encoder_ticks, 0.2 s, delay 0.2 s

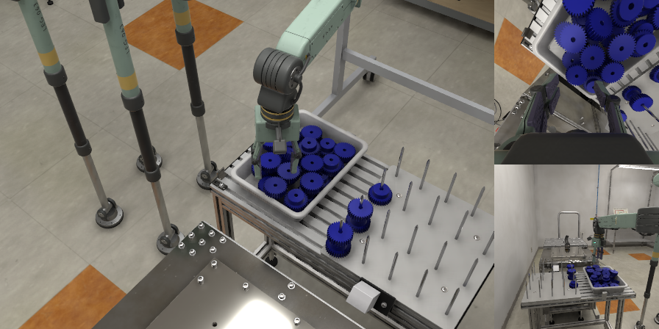R joints -23 95 94 124 88 81 -36, 541 -261 123, -1 -5 -100, 90 43 -3, 61. Torso joints 541. Base. Camera 834 -975 1016, -30 59 -75, 91 40 -4
1782,3128,3114,3454,3051,2975,1642,61,541,0,0,2048

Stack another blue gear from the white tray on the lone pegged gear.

1783,3115,3132,3446,3064,2964,1643,61,541,0,0,2048
